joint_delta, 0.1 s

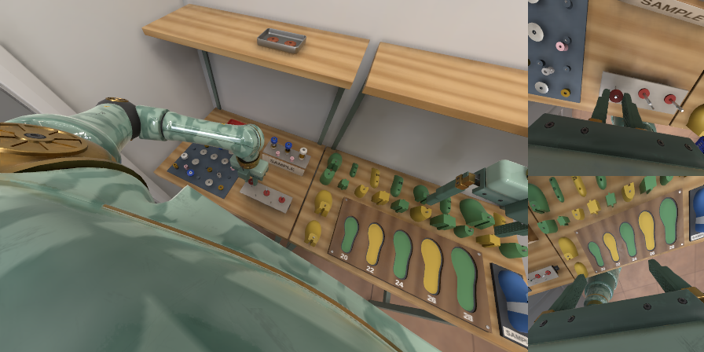R joints 98 55 -93 117 127 -108 96, 405 -242 292, 0 0 -100, 0 -100 0, 110. L joints 47 56 -76 120 85 -97 100, 330 240 81, 0 0 -100, 11 -99 0, 23. Torso joints 434. Base. Head 32 59. Camera 94 36 631, 43 27 -86, 54 -84 0

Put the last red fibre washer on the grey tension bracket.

L491495499488486511491490 B500500500
